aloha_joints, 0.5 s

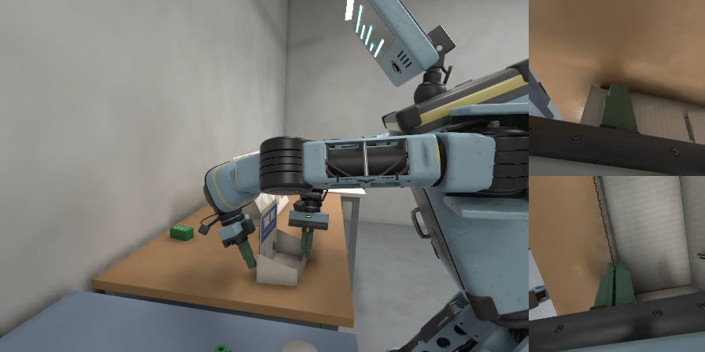R joints 104 27 -101 117 -106 63 3, 383 -15 34, 0 30 -96, 100 -1 0, 1. L joints 112 11 -112 60 -62 88 43, 514 94 34, -44 2 -90, -3 -100 -1, 0. Torso joints 421. Base. Camera 281 831 407, 26 -95 -17, -96 -27 2
[1.959, 0.186, -1.957, 1.049, -1.088, 1.533, 0.751, 0.00, 1.822, 0.477, -1.759, 2.037, -1.859, 1.105, 0.044, 0.01, 0.421, 0.000, 0.000, 0.000]

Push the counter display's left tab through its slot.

[1.963, 0.194, -1.957, 1.094, -1.090, 1.518, 0.785, 0.00, 1.821, 0.475, -1.761, 2.034, -1.859, 1.106, 0.042, 0.00, 0.421, 0.000, 0.000, 0.000]
